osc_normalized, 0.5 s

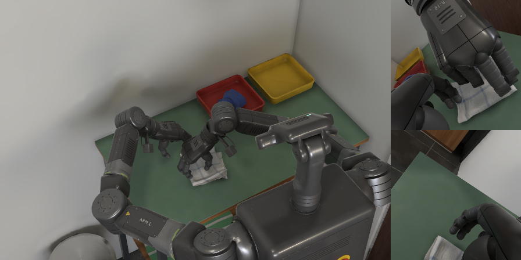R 446 63 58, 2 -11 -99, 14 98 -11, 40, tips 15 19 125, 23 75 125, 6 74 125, -10 40 66, -21 39 59. L 539 91 60, -4 -13 -99, 12 98 -13, 44, tips 15 -17 124, 24 -77 125, 6 -76 125, -10 -40 66, -22 -39 59. Base. Camera -581 574 1588, 58 -29 -76, -45 -89 -1

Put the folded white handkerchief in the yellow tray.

[0.129, -0.008, 0.075, 0.112, 0.006, -0.056, 0.16, 0.000, 0.000, 0.000, 0.000, 0.000, 0.000, 0.000, 0.000, 0.000, 0.000, 0.000, 0.000, 0.000, 0.000, 0.000, -0.091, 0.657, 0.243, -0.027, -0.050, 0.572, 0.07, 0.000, 0.000, 0.000, 0.000, 0.000, 0.000, 0.000, 0.000, 0.000, 0.000, 0.000, 0.000, 0.000, 0.000, 0.000, 0.000, 0.000, 0.000]
